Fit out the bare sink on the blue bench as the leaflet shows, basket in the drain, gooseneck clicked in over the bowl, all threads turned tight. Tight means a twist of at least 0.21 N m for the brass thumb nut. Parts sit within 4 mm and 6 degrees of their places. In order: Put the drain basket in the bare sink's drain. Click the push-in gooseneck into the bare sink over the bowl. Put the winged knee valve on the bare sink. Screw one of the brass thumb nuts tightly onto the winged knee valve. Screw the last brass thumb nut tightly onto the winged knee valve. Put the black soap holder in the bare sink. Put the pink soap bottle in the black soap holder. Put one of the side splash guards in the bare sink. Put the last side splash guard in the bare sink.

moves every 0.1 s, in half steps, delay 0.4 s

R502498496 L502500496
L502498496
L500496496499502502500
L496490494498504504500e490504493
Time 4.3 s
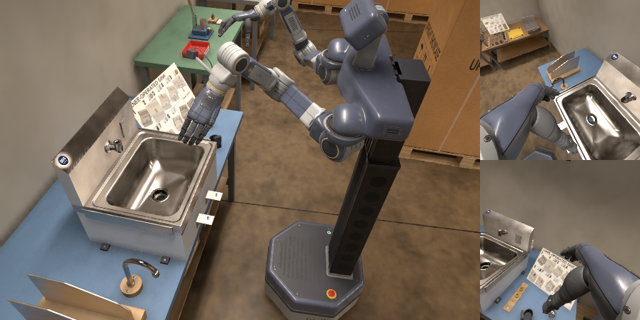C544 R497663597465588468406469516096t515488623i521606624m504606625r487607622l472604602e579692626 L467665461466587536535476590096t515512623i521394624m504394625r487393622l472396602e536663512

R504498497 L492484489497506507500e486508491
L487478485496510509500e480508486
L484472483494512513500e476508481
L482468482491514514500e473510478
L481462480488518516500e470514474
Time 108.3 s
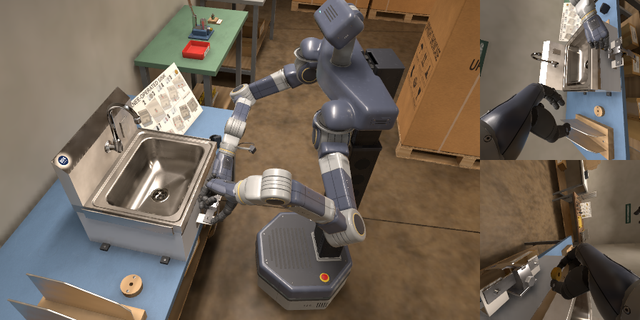C544 R479749468444582488521500402011t516528624i516564625m506545563r490543556l478542551e508719574 L484689396447582478550510414037t515479624i524427625m506427625r490459566l478461560e575700394

R494530495
R496528500500498500500
R498524504e501500498
R500512504
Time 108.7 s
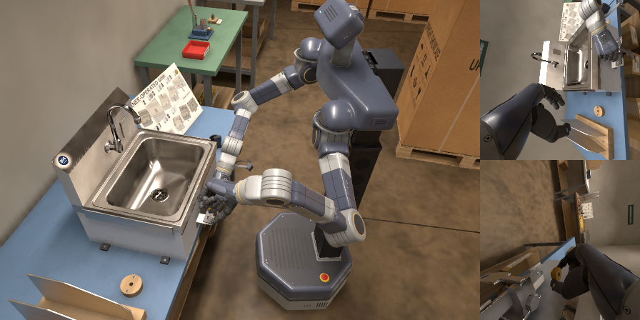C544 R477761458444582488522500402011t516528624i516564625m506545563r490543556l478542551e510721566 L484689396447582478550510414037t515479624i524427625m506427625r490459566l478461560e575700394

R500502504
R501500503
hold
hold
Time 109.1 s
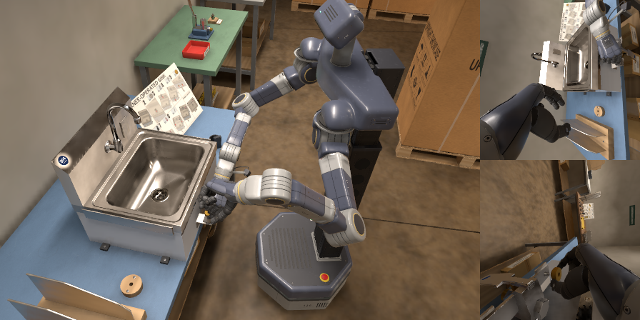C544 R476768457444582487523500403011t516528624i516564625m506545563r490543556l478542551e510722565 L484689397447582478550510414037t515479624i524427625m506427625r490459566l478461560e575700394

R499502502
R498506504
R501508503
R501506503
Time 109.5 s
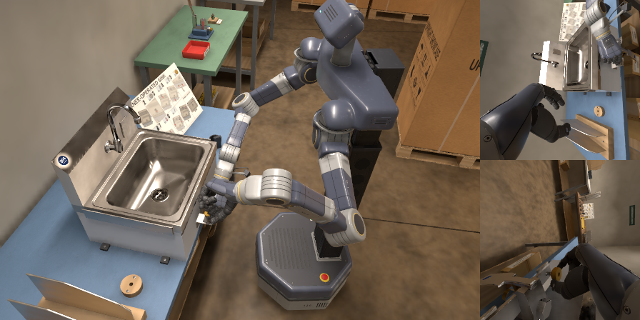C544 R475768457444582487523500403011t516528624i516564625m506545563r490543556l478542551e510722565 L484689397447582478550510414037t515479624i524427625m506427625r490459566l478461560e575700394

R501506503500500500500
R501508503
R502506501500502500500
R502502501500506500500
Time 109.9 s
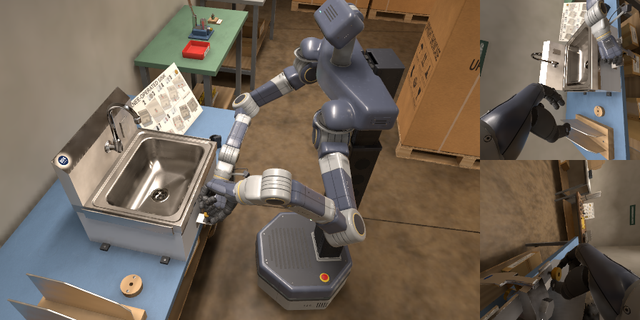C544 R475770458444582487523500403011t516528624i516564625m506545563r490543556l478542551e511723565 L484689397447582478550510414037t515479624i524427625m506427625r490459566l478461560e575700394

R502500501500512500500
R502500501500518500500
R502500501500522500500
R502500501500524500500
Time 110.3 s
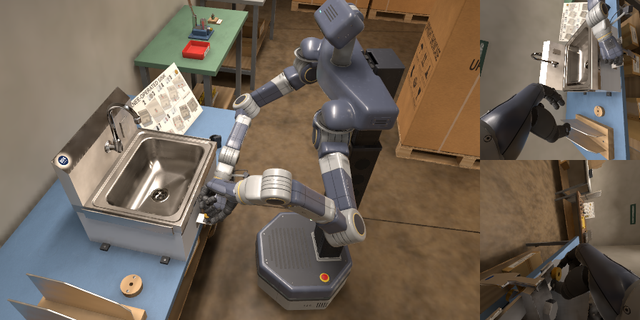C544 R475771458444582488522500402011t516528624i516564625m506545563r490543556l478542551e511723565 L484689397447582478550510414037t515479624i524427625m506427625r490459566l478461560e575700394

R500500500500520500500
R502500501500514500500
R502500501499508502500
hold
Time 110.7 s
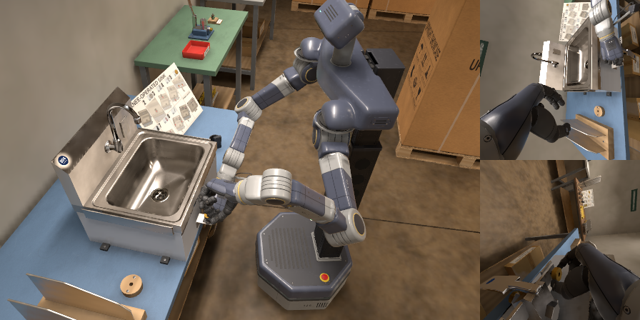C544 R475771458443582496508500400011t516528624i516564625m506545563r490543556l478542551e513726562 L484689397447582478550510414037t515479624i524427625m506427625r490459566l478461560e575700394

hold
R504500502t501513497i501487497
R506502501t500504499i500496499
Rt500499500i500501500
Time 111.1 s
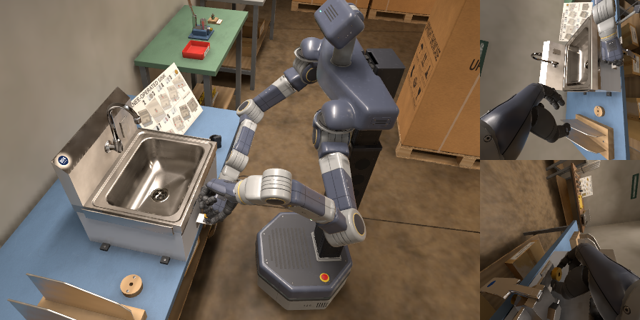C544 R475771458443582501498500400011t516528624i516564625m506545563r490543556l478542551e515727560 L484689397447582478550510414037t515479624i524427625m506427625r490459566l478461560e575700394

Rt501498500i501502500
Rt501499500
hold
hold
R492496503
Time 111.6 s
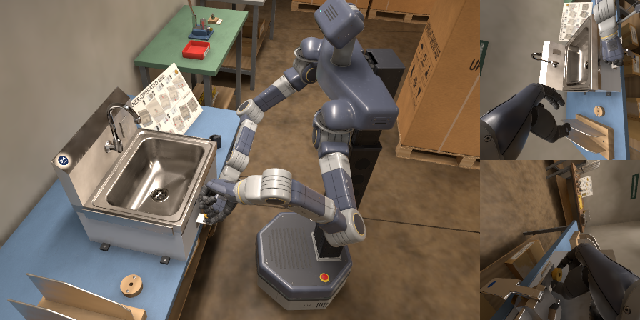C544 R475772458443582501498500400013t514526624i515565625m506544563r490543556l478542551e515728560 L484689397447582478550510414037t515479624i524427625m506427625r490459566l478461560e575700394

R485494499
R497494488
R518498477i499500500m500499505r500500503l500499503
R533498496m500499506l500499504
